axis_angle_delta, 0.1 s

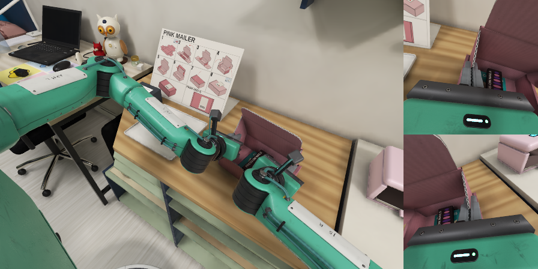R 632 -148 113, 91 -14 -40, -17 -98 -5, 2. L 636 37 110, 92 1 -39, 3 -100 6, 2. Base. Camera 201 -178 575, 55 46 -70, 65 -76 1

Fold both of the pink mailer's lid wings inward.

right position: -0.7 -0.1 -1.2; rotation: -0.09 -0.99 0.10 9.5; gripper: 0.0
left position: -0.6 0.3 -1.4; rotation: 0.02 -1.00 -0.05 9.7; gripper: 0.0
base: 0.0 0.0 0.0
